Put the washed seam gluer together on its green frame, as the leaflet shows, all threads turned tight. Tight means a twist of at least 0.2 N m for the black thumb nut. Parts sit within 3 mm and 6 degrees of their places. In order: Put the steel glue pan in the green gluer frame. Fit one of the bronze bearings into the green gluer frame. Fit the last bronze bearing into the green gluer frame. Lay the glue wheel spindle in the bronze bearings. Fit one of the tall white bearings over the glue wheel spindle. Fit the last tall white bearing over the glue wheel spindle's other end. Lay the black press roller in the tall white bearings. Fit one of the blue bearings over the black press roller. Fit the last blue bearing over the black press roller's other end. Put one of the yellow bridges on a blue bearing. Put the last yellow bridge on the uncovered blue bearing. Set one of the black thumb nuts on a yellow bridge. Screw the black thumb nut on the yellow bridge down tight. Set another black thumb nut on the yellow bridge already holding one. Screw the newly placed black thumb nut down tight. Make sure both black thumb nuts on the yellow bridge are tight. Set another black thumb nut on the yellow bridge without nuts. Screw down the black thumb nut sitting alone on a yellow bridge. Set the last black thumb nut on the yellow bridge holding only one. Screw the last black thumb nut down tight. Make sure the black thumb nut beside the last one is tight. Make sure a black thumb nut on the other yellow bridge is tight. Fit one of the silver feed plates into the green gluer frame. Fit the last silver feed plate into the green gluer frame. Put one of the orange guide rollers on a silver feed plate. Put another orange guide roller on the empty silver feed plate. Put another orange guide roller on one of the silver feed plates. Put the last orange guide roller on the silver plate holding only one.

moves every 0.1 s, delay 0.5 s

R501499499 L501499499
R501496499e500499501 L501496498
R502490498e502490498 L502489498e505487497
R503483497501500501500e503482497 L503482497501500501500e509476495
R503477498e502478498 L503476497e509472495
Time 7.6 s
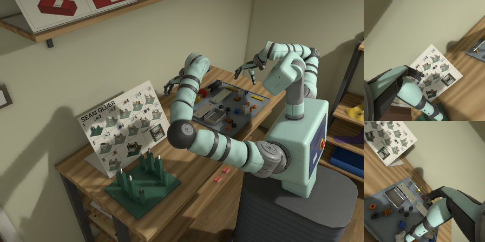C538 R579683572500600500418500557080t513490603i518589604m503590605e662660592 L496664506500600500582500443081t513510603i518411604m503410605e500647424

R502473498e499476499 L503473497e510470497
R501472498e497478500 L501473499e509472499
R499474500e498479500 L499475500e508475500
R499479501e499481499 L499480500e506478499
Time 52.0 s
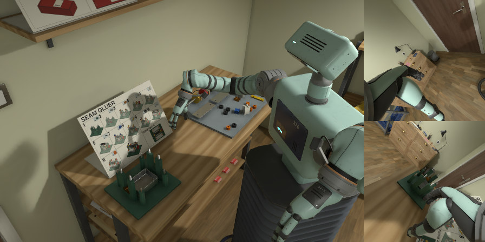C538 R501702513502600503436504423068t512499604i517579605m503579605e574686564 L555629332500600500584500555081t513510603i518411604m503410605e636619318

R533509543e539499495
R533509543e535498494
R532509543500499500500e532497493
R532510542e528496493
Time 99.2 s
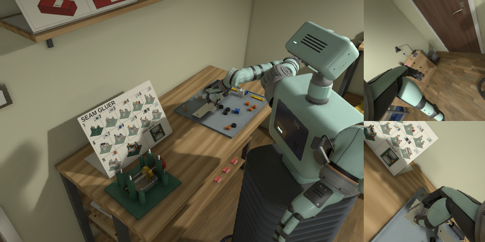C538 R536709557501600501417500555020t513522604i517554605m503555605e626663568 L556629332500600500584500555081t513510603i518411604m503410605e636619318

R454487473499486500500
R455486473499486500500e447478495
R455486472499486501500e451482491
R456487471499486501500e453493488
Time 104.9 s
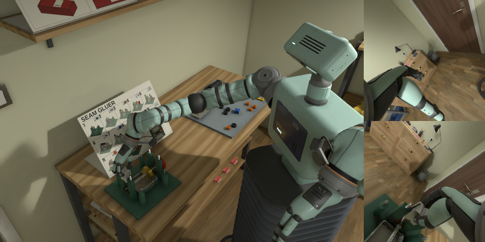C538 R445710442500600499431499427020t513522604i518554605m503555605e516674507 L555629332500600500584500555081t513510603i518411604m503410605e636619318

R501507501
R501504501t502513497i499491497m501497499
Rt500504499i500497499m500499500
R501499501t500499500i500501500m500501500
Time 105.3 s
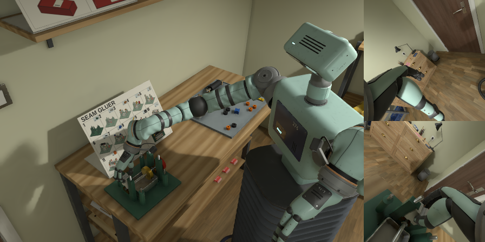C538 R445718442500600499431499427020t513522604i518554605m503555605e517677506 L555629332500600500584500555081t513510603i518411604m503410605e636619318

Rt500499500i500501500
Rt500498500i500502500m500502500
Rt500498500i500502500m500503500
Rt500495500i500507500m500506500
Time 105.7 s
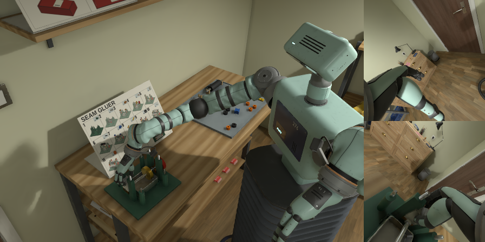C538 R445721442500600499431499427021t513521604i518554605m504555605e518678505 L555629332500600500584500555081t513510603i518411604m503410605e636619318

Rm500506500
hold
hold
hold
hold
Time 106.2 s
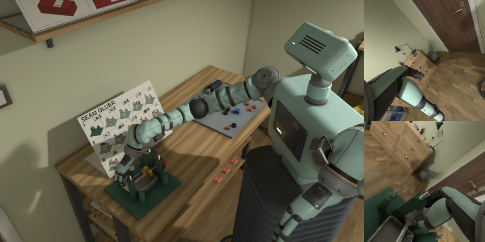C538 R445722442500600499431499427026t512519604i518557605m503558605e518678505 L555629332500600500584500555081t513510603i518411604m503410605e636619318

hold
Re502504495
Re506511489
Re508514486
Re508514484
Re508513483
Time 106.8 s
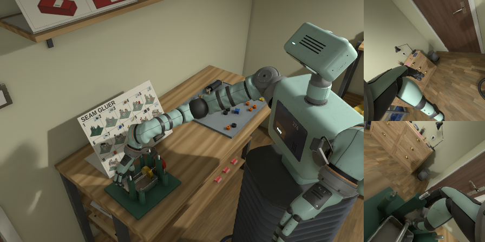C538 R445722442500600499431499427036t512515604i518563605m503564605e518678505 L555629332500600500584500555081t513510603i518411604m503410605e636619318

Re506509486
hold
hold
R501497501
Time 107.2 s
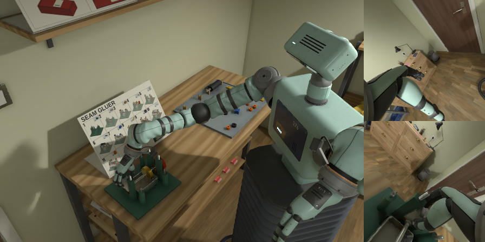C538 R445721442500600499431499427036t512515604i518563605m503564605e521684500 L555629332500600500584500555081t513510603i518411604m503410605e636619318

R501491501
R501482501t500499500i500502500m500501500
R501471501
R501463502
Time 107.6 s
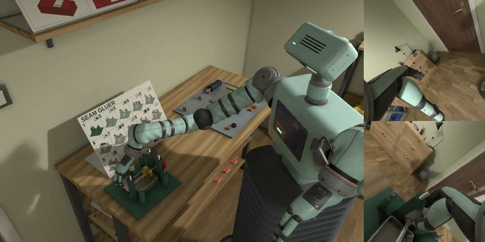C538 R445722442500600499431499427036t512515604i518563605m503564605e523686497 L555629332500600500584500555081t513510603i518411604m503410605e636619318

R503456507500502500500
R505453515500505500500
R510466529500510499500
R515481543500515499500
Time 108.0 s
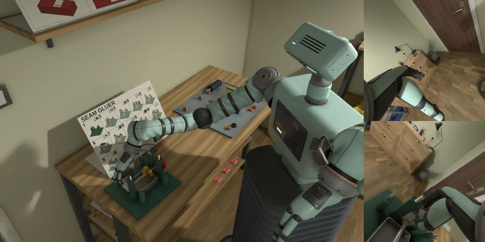C538 R445714442500600499431499427037t512514604i518564605m503564605e521685497 L555629332500600500584500555081t513510603i518411604m503410605e636619318

R517492550500518500500e514519530
R517498551500518500500
R517500550500518499500
R517500549500518499500
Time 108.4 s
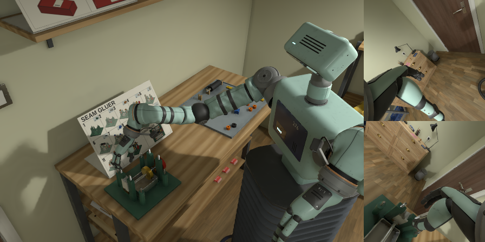C538 R448697448500600500425499433038t512514604i518565605m503565605e520682503 L555629332500600500584500555081t513510603i518411604m503410605e636619318

R518500549500518499500
R519500549500518499500
R520501548501518499500
R521502547501519499500e522510522
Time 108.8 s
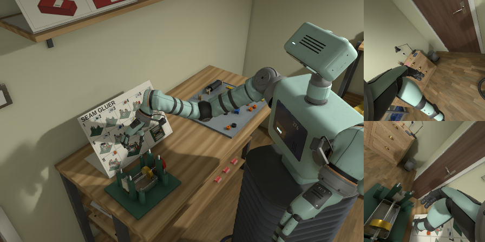C538 R455695470499600499410499456038t512514604i518565605m503565605e527690517 L555629332500600500584500555081t513510603i518411604m503410605e636619318

R523503546500519499500e524510520
R525503545500518499500e525508521
R526503544501518499500e526507520
R527504543501518499500e527507519
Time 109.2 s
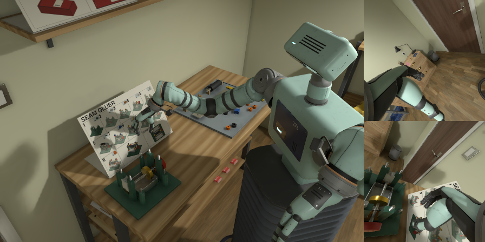C538 R462695488499600499402499479038t512514604i518565605m503565605e533693527 L555629332500600500584500555081t513510603i518411604m503410605e636619318

R529505542500518500500e528507518
R530506541500519499500e530507516
R532506540501519499500e531506513
R534506538501518499500e532506512
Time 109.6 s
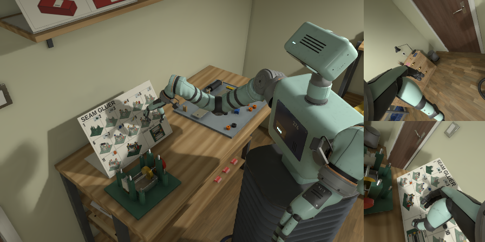C538 R473697511499600499401499510038t512514604i518565605m503565605e547698539 L555629332500600500584500555081t513510603i518411604m503410605e636619318

R535508537500518499500e534507510
R536508537500518499500e535506508
R537508537500519499500e536506506
R538508536500519499500e536505503
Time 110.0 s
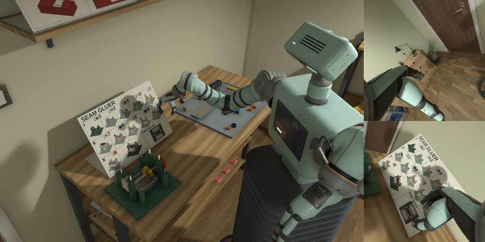C538 R486699529499600500407499537038t512514604i518565605m503565605e560701546 L555629332500600500584500555081t513510603i518411604m503410605e636619318

R538508536501518499500e536504501
R538508536501518499500
R538509536500519499500
R538509536500519499500
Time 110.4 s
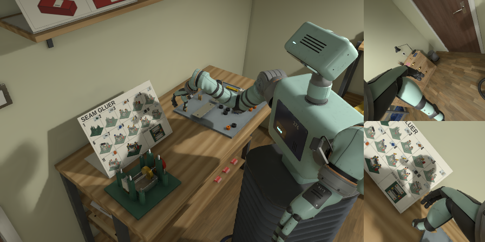C538 R501702545499600499421500561038t512514604i518565605m503565605e576704550 L555629332500600500584500555081t513510603i518411604m503410605e636619318

R538509536500518499500
R538508536500518499500
R538509536501519499500
R538509536501519499500
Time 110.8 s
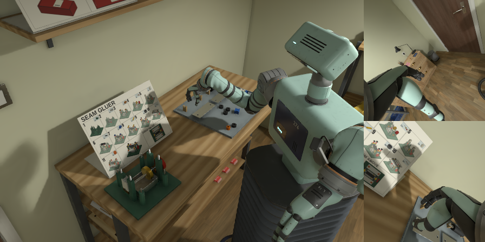C538 R518706560499600500441500581038t512514604i518565605m503565605e592705550 L555629332500600500584500555081t513510603i518411604m503410605e636619318

R538508536500519499500
R537508536500518500500
R537508536500518500500
R537508536500519499500e517494499
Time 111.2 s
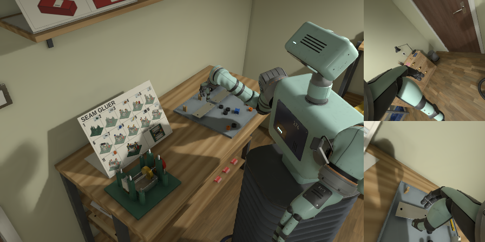C538 R534710576499600500465500594038t512514604i518565605m503565605e605705548 L556629332500600500584500555081t513510603i518411604m503410605e636619318

R537508535501519499500e515493501
R538508535501518499500
R537508535500518500500
R537508535500518500500
